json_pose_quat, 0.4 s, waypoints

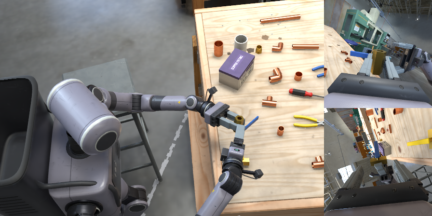R 577 59 218, 31 92 -23, -17 -19 -97, 86. L 591 126 202, 70 -69 18, -71 -65 25, 33. Camera 370 -696 1471, -3 59 -80, 99 -8 -10
{"right": {"position": [0.577, 0.059, 0.218], "rotation": [0.615, -0.768, 0.164, -0.068], "gripper": 0.086}, "left": {"position": [0.591, 0.126, 0.202], "rotation": [0.381, 0.619, -0.167, 0.666], "gripper": 0.033}}

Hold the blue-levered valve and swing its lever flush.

{"right": {"position": [0.578, 0.061, 0.216], "rotation": [0.616, -0.767, 0.165, -0.069], "gripper": 0.085}, "left": {"position": [0.590, 0.125, 0.203], "rotation": [0.379, 0.621, -0.168, 0.665], "gripper": 0.000}}
